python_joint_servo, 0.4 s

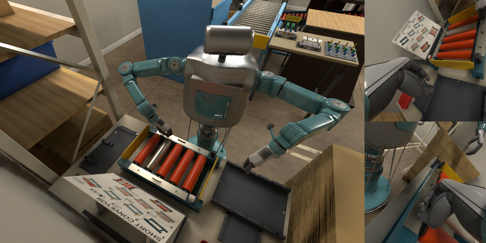R joints 43 78 -60 129 90 -47 -40, 324 -230 73, 1 1 -100, 18 98 1, 2, tips 19 34 107, 18 57 109, 7 44 72. L joints 102 68 -87 114 93 -58 2, 479 241 247, 0 -1 -100, -71 70 -1, 20, tips 15 -29 125, 21 -64 125, 4 -64 125. Torso joints 306. Base. Camera 897 58 941, -62 -20 -76, -31 95 1
right.servo_j([0.743, 1.358, -1.049, 2.256, 1.572, -0.818, -0.704])
right.gripper.move(0.002)
right.move_thumb(0.019, 0.034, 0.107)
right.move_index(0.018, 0.057, 0.109)
right.move_middle(0.007, 0.044, 0.072)
left.servo_j([1.774, 1.184, -1.518, 1.998, 1.626, -1.018, 0.043])
left.gripper.move(0.020)
left.move_thumb(0.015, -0.029, 0.125)
left.move_index(0.021, -0.064, 0.125)
left.move_middle(0.004, -0.064, 0.125)
torso.move(0.306)
base.move(0.000, 0.000, 0.000)

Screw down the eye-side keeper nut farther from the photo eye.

right.servo_j([0.743, 1.358, -1.050, 2.258, 1.568, -0.817, -0.701])
right.gripper.move(0.006)
right.move_thumb(0.015, 0.032, 0.106)
right.move_index(0.023, 0.062, 0.108)
left.move_thumb(0.015, -0.029, 0.124)
